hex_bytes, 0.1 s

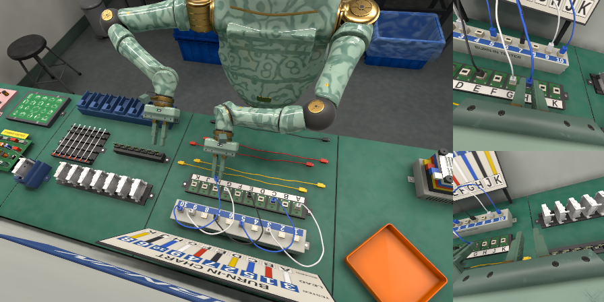R -294 651 438, -20 57 -80, -97 0 25, 20. L -98 731 342, -20 58 -79, -97 0 25, 12. Base. Camera 818, -8 86 51, 100 9 0

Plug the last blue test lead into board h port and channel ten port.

8058107F2800800800D067EB811865800800800FFF800800800
